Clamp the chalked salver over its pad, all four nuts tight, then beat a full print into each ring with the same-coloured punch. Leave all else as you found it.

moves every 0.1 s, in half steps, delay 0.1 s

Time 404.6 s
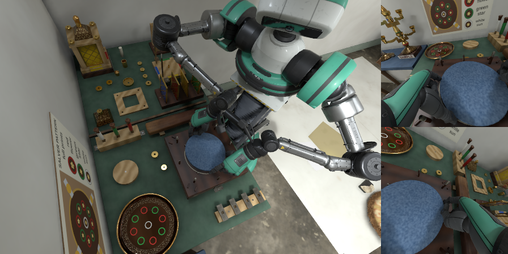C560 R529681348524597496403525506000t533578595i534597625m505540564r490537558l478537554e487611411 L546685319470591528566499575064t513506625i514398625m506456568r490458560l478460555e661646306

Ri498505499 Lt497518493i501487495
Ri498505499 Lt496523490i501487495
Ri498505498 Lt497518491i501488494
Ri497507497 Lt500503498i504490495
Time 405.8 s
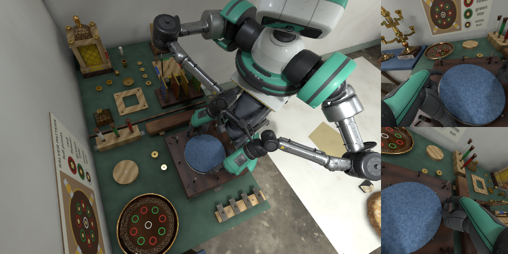C560 R529681348525597497403525506000t533578595i529610622m505540564r490537558l478537554e487611411 L546685320469591528566500575088t511521619i523379616m507456567r490458559l478459554e661646306

R500466500 L500472500t504481505
R500446500 L500452500t503486505i494526508m500500506r500501505l500501504
R500436500 L501440503t501496502i498507502l500500501
R493430496500498500500 L499432502t501498500i500501500
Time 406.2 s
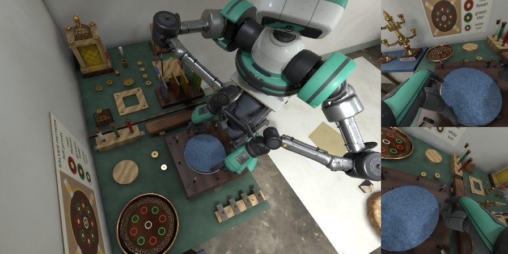C560 R529673348524597496403525506000t533578595i529610622m505540564r490537558l478537554e487608412 L546678320469591527566500575059t515505625i515406626m507456574r490460566l479461559e660645305

R483434486497494501500 L495436494
R456456465496482507500e501474511 L481450469500496500500t500499499e477490486
R432482443494470513500e499484510 L464470440500492500500t499498500i500503500
R417496432491466514500e497496510 L452486420500490500500i500499500
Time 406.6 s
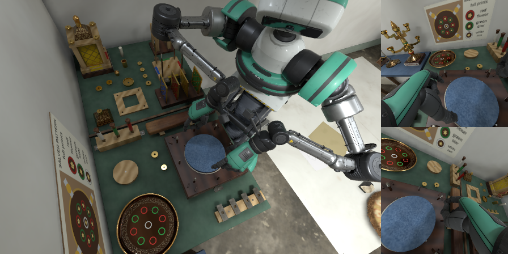C560 R525663345523597496403523500000t533578595i529610622m505540564r490537558l478537554e487603414 L544667317469591527566500575058t516504624i515405625m507456574r490460566l479461559e657642303

R414502429491464516500e495502509 L448496414501490498500t500498500i500499500
R413502430489464515500e496506507 L448500412500488500500
R415500429489464515500e496506505 L448500412498488499500
R415500431489464515500e497510501 L449500410498488499500
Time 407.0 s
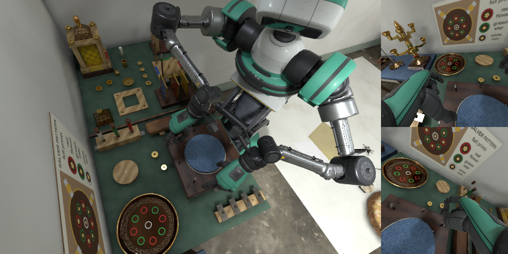C560 R506662329513599495405511471000t533578595i529610622m505540564r490537558l478537554e486603415 L533666298468591525559499581056t515501624i515405625m507456574r490460566l479461559e647645300

R415508431490464518500e499512497 L448502412498488499500
R413520430489464515500e499518496 L448510412498488499500
R417534432489464515500 L448522414498490499500
R421552437489466515500 L451534415498490499500
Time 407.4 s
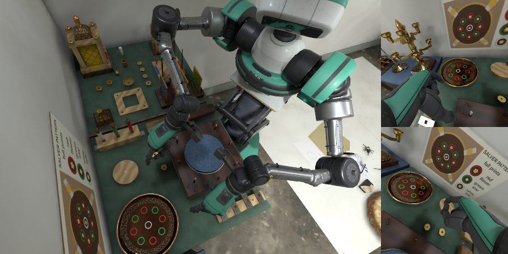C560 R490663316505599491413500451000t533578595i529610622m505540564r490537558l478537554e486605415 L523667282468592522554499584056t515501624i515405625m507456574r490460566l479461559e635646299

R428568442491470514500 L454550420498488499500
R432578445492472512500 L457558425498488499500
R437582447490472512500e512550470 L457564430496490501500
R440582452490474512500 L462562435496492501500
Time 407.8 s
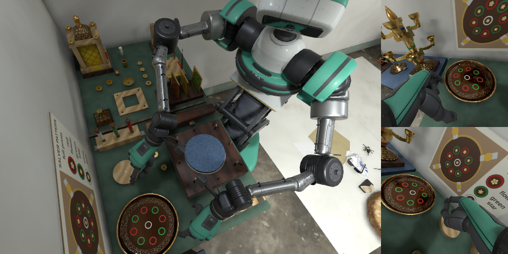C560 R473677302498599486428489431000t533578595i529610622m505540564r490537558l478537554e487614411 L512677263467592519547498588056t515501624i515405625m507456574r490460566l479461559e622647300

R445576455492476512500 L466560441498492499500
R458558466493482508500 L475542454498494499500
R473540479494488506500 L484528472497494501500
R488518490 L493512487
